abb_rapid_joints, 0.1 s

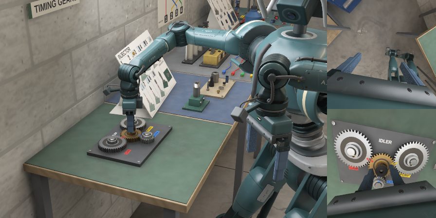R joints 89 58 -104 95 -92 75 -126, 472 -323 66, 0 0 -100, -29 -96 0, 43. L joints 0 112 17 124 117 -91 38, 317 344 287, 0 0 -100, 0 -100 0, 110. Torso joints 410. Base. Camera 767 1049 789, -27 -87 -42, -96 29 0
T_ROB_R: MoveAbsJ [88.8,57.9,-104.3,94.8,-91.9,75.0,-125.9], vmax, fine, tool0;
T_ROB_R: g_MoveTo 43.4;
T_ROB_L: MoveAbsJ [-0.3,111.6,17.2,124.4,117.2,-90.8,38.0], vmax, fine, tool0;
T_ROB_L: g_MoveTo 110.0;
Set_torso [410.3];
Set_base [0.0,0.0,0.0];

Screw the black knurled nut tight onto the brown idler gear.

T_ROB_R: MoveAbsJ [88.4,58.0,-103.8,94.9,-92.2,75.2,-145.8], vmax, fine, tool0;
T_ROB_R: g_MoveTo 3.3;
Set_base [0.1,0.1,0.0];
